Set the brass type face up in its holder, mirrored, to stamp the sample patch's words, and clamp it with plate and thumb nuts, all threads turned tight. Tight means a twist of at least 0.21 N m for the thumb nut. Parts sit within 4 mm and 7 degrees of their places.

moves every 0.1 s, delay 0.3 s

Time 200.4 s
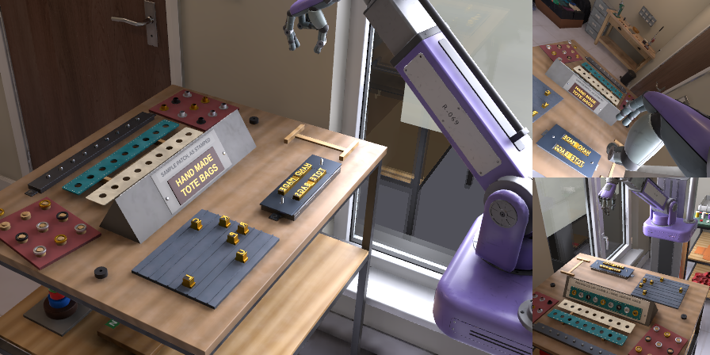C534 R526659615507600500415506552042t515519621i524576623m506575623r491531579l481532571e563622589

hold
hold
hold
R499502505
R497508510
R494517519
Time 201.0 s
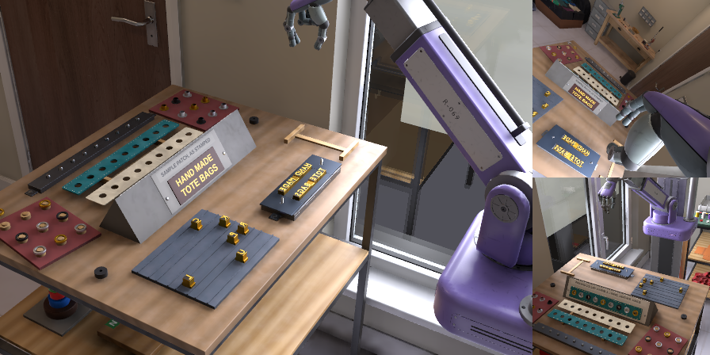C534 R526658615507600500415506552042t515519621i524576623m506575623r491531579l481532571e563621589

R491525527
R488530534500501500500
R487533537500502501500
R487534538501505501500
R487535538501507501500
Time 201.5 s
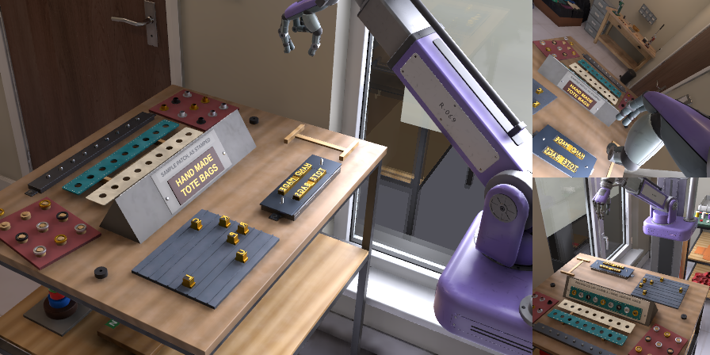C534 R522669626507600500415507552042t515519621i524576623m506576623r491531579l481532571e559629599

R488535538501508502500
R487535539501508502500
R487535538501508502500
R487535538501508502500
R487535538501508501500
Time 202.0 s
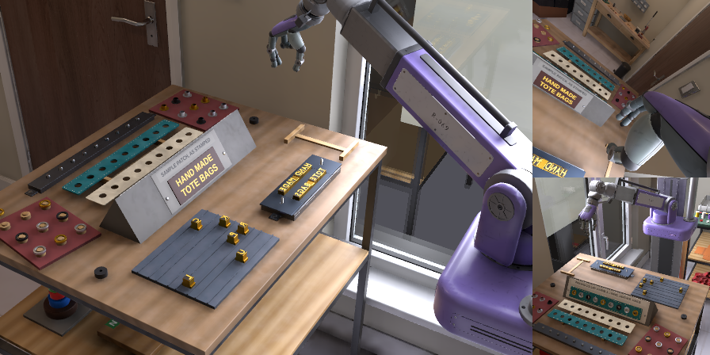C534 R516688646505600499421505561042t515519621i524576623m506576623r491531579l481532571e552645615

R487535539501508501500
R487535539501508502500
R487535538501508502500
R487535538501508502500
R487534538502508501500
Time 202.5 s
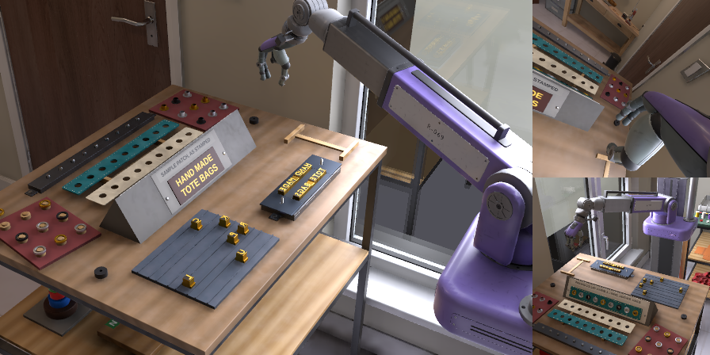C534 R508707667503600498431503572042t515519621i524576623m506576623r491531579l481532571e544661631

R487534538502508501500
R487534537501508502500
R487536536501506502500
R488537534501504501500
R490537528
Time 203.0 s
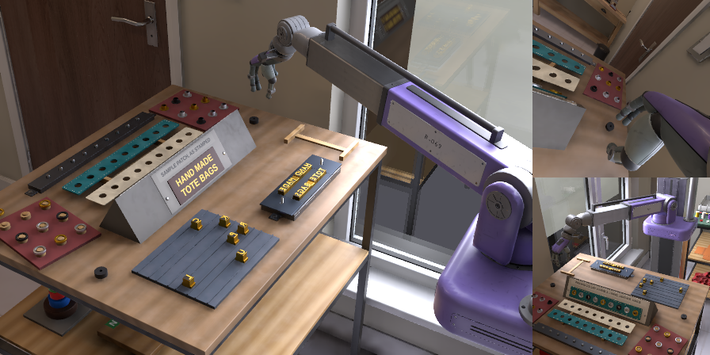C534 R501726688501600499442501581042t515519621i524576623m506576623r491531579l481532571e535678647

R493535521
R496527511
R499518504
R501506500
R501501499
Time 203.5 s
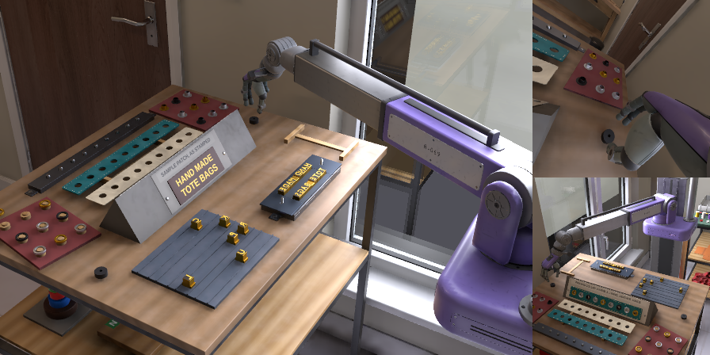C534 R496746701500600499444500583042t515519621i524576623m506576623r491531579l481532571e530694660

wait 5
R501498499
hold
hold
hold
R501501500
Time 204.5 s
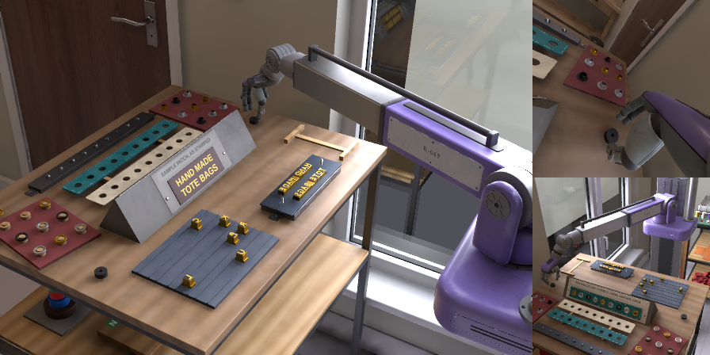C534 R496747701500600500445500583042t515519621i524576623m506576623r491531579l481532571e530696659

R501505500
R501510500
R501513500t500501500i500499500m500499500
R501511500t500505500i500496500m500496500
R501508500
Ri500496500m500496500
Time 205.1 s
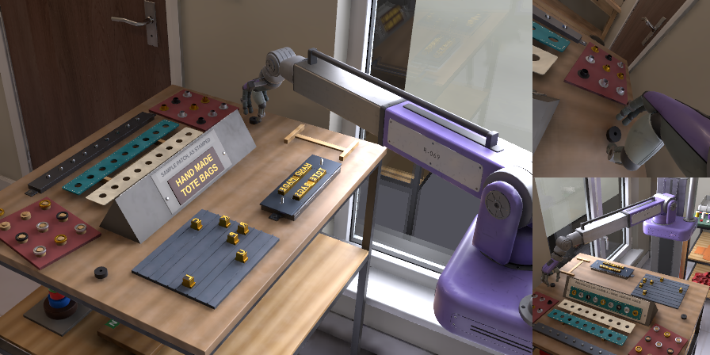C534 R496752701500600500445500583041t515519621i524576623m506575623r491531579l481532571e530700660

Rt500503500i500497500m500496500
Ri500496500m500496500
Rt500503500m500496500
Rt500503500i500496500m500496500
Rt500503500i500496500m500496500
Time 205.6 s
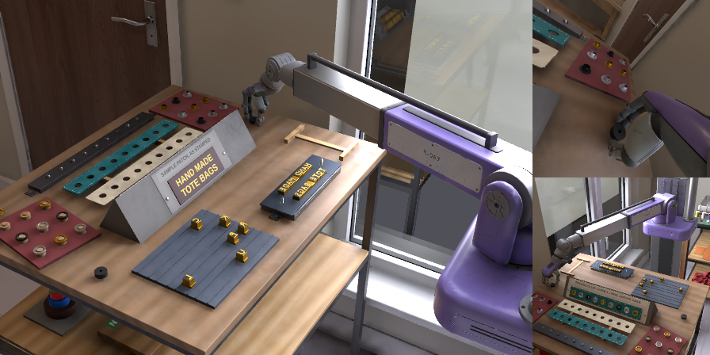C534 R497754701500600500445500583029t515525621i524570623m506569623r491531579l481532571e530702660

Rt500503500i500496500m500496500
Rt500498500i500496500m500501500
R501498499i500496500
R501493499t500503500i500499500m500498500
R501485499t501510498i500499500m500495499r500499497l501500498
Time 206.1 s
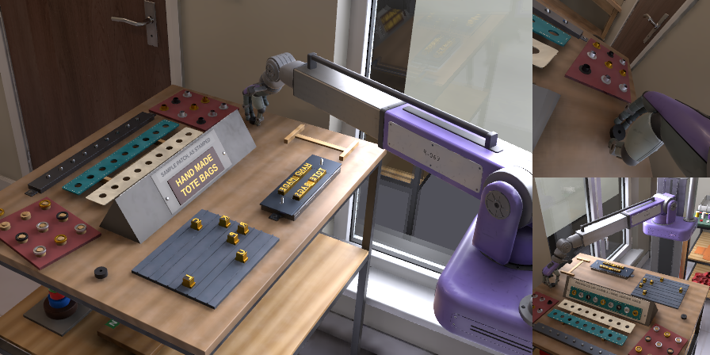C534 R497754701500600500445500583024t515525622i524564623m506566623r491531579l481532571e530702660

R501472500t501511497i499498499m500494498r500499496l502499496
R501460500t500508498m500496498r500499496
R501451500t500508498i499496499m500495498r500499496l502500496
R501447499t500509498i500495499m500494498r500499496l502500496
R501449499t500510497r500499496l502500496
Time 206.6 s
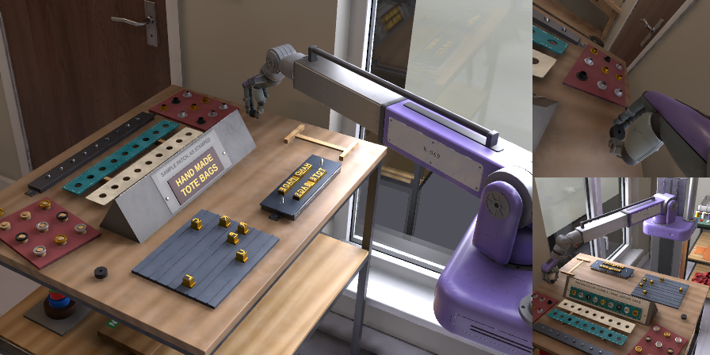C534 R497743701500600500445500583022t516528621i523565623m506565623r491530575l482531567e530693660

R500456499t501511497i499495499r500499496l501499496
R500467500t501512497i499495499m499493498r500499496l500499496
R501479500r500499496l500500497
R501490500r500499496
Rr500500496l501501498
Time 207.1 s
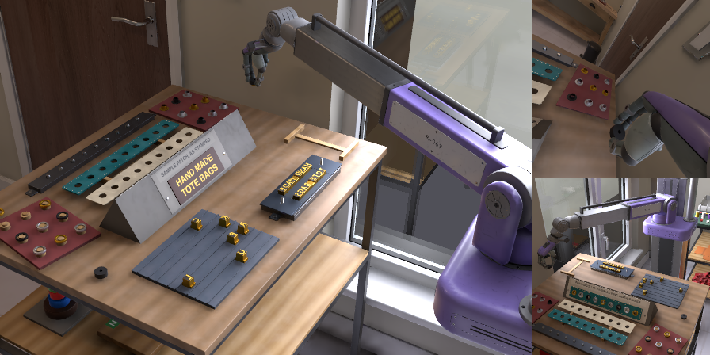C534 R496720701500600500445500583021t516528622i524564623m506565623r492529570l483530560e530672660

hold
R501499499
Rr500500497 B500501500
Rt500512496i499494498 B500507500
B500517500
Ri499494499m500492497r500501497 B500530500
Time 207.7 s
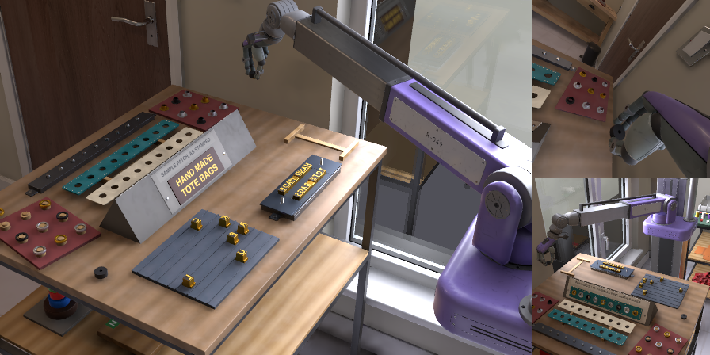C534 R496717701500600500445500583021t516528622i524564623m506564623r492528566l484531557e530670660

B500541500
B500550500
B500557499
B500562499
B500563500
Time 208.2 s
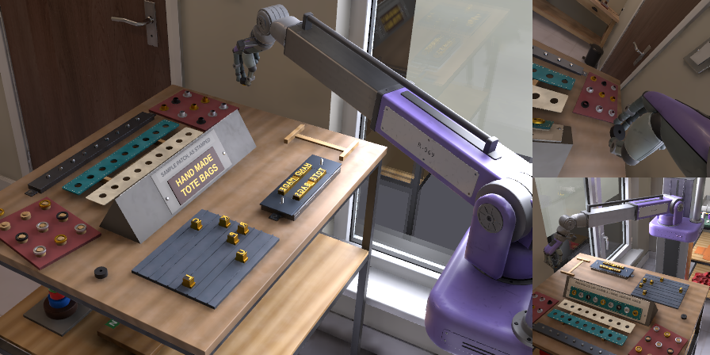C534 R487717686500600500445500583021t515528622i524564623m506564623r492529565l484531556e520670644

B500562500
B500559500
B500553500
B500544500
B500534500
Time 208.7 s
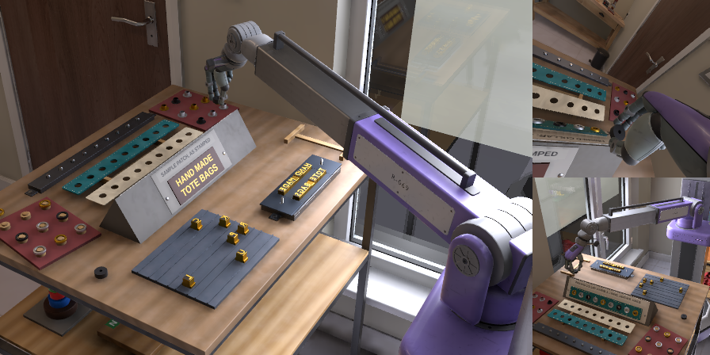C534 R470717657500600500445500583021t515528622i524564623m506564623r492529565l484531556e503670616

B500522500
B500509500
hold
hold
hold
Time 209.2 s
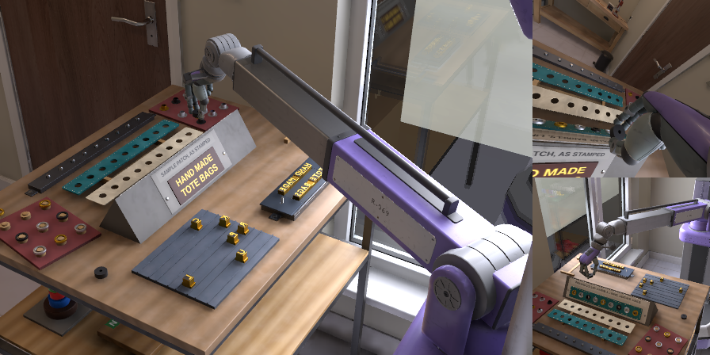C534 R462717643500600500445500583021t515528622i524564623m506564623r492529565l484531556e495670602

hold
R507500499
R516502499
R529506498
R539509497500498500500
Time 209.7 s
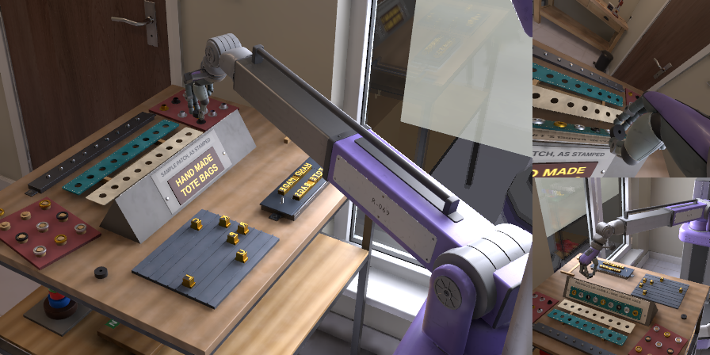C534 R463718644500600500445500583021t515528622i524564623m506564623r492529565l484531556e496670602

R544510496500491500500
R546510497500485500500
R545510497500482500500t500513496l500500501
R545510497500481500500i499494498
R545510497500480500500
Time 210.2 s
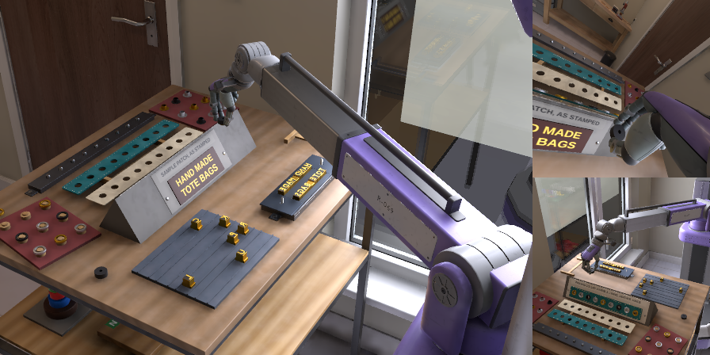C534 R485723642500600500433500574021t515528622i524564623m506564623r492529565l484531556e516675601

R545510497499480500500
R544510497499481500500
R544510497500481499500
R544510497500481499500
R545510497500481500500
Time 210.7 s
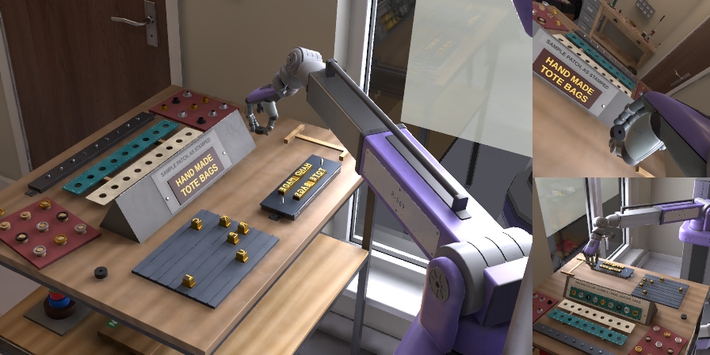C534 R508729640499600500411500546020t515528622i524563622m506564623r492529564l483531556e541680606

R544511497500481500500
R544512497499481499500
R542514497499488499500
R539517497
R526517497500499500500
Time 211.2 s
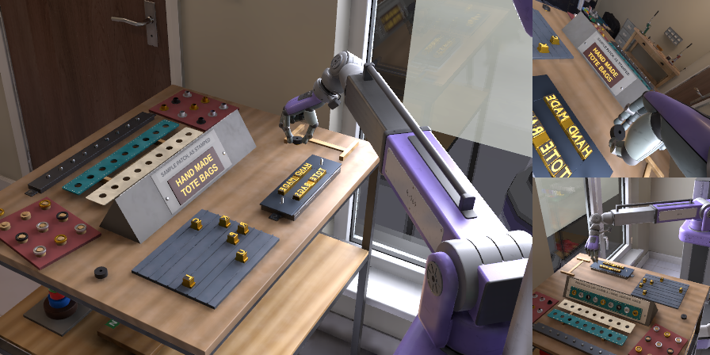C534 R532736639500600500401500513020t515528622i524563622m506564623r492529564l483531556e563685613

R513514499
R504508500
hold
hold
R500499499
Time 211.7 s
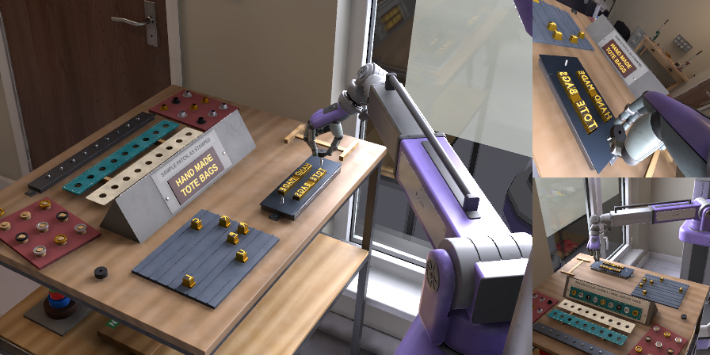C534 R541743638499600500401499511020t515528622i524563622m506564623r492529564l483531556e573692613

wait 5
R499501499
R499503499
R499504499
R499504499
R500504499
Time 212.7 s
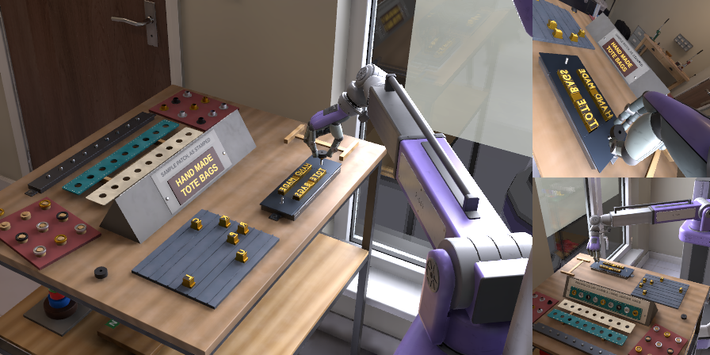C534 R541744638500600500401500511020t515528622i524563622m506564623r492529564l483531556e573693613

R500506499
R500508500
R500509500
R500509500
R500508501
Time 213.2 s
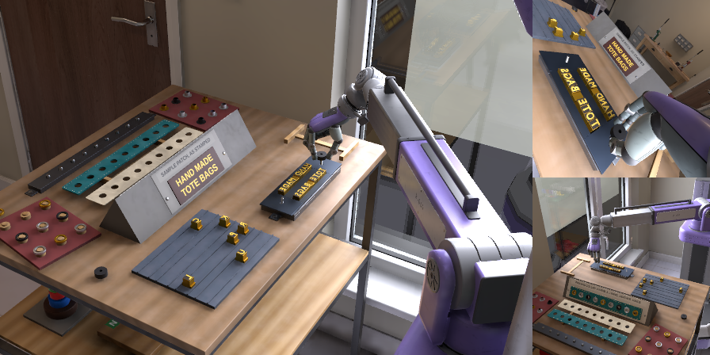C534 R541745637500600500401499511020t515528621i524563622m506564622r492529564l483531556e573694613

R500507501
hold
Rt500514496m501497499
hold
R499501500
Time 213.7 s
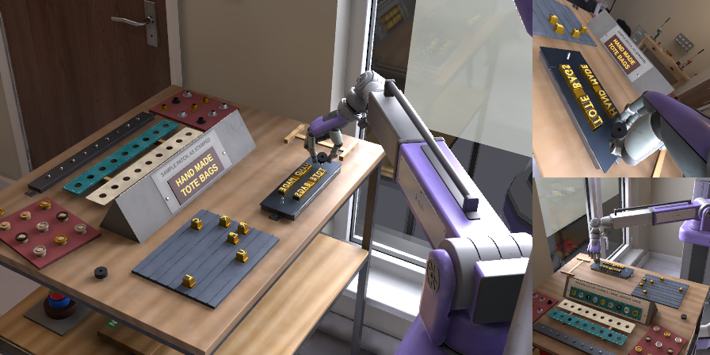C534 R541747638500600500401500511018t515528621i524563622m506560622r492529564l483531556e573696613

R499498500
R498494500
R495488500
R492484499500500500500
R487487498499500499500
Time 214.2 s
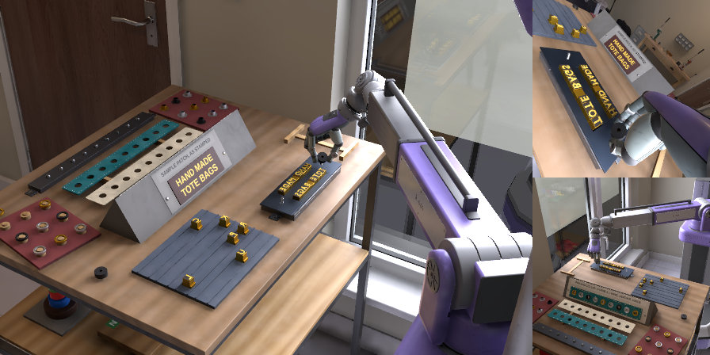C534 R541746638500600500401500511019t515528622i524563622m507561622r492529564l483531556e573695613

R482492498497500500500
R476496498495500500500
R472498498495500500500
R469499497495500500500
R469499497494500500500
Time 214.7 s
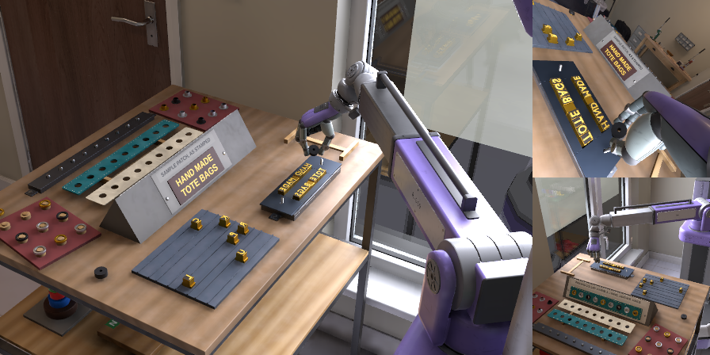C534 R533741637500600496401501511019t514529621i524564622m507562622r492529564l483531556e565691615

R470499497494500499500
R471500497494500499500
R475502497495500500500t503513496i499493499
R480505498496500500500
R486509498497500500500
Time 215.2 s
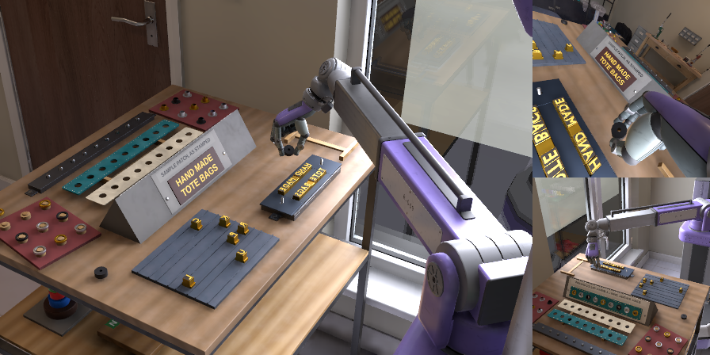C534 R517741636502599485401504511019t514529621i524564622m507562622r492529564l483531556e551691619

R490513499497500500500
R495518499
R498520499
R500516499
R500509500
